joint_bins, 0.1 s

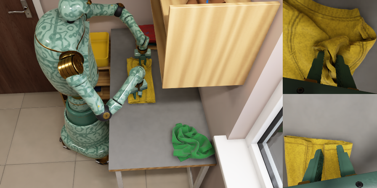R joints 28 23 -33 115 140 165 42, 392 -172 880, -1 0 -100, -95 -31 0, 26. L joints 72 34 -93 96 95 -91 0, 452 155 837, 0 1 -100, 100 -4 0, 23. Torso joints 356. Base. Camera 328 -1198 2193, 5 62 -78, 100 -9 0

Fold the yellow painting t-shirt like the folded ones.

128 128 128 128 128 128 128 61 128 128 128 128 128 128 128 46 128 128 128 128
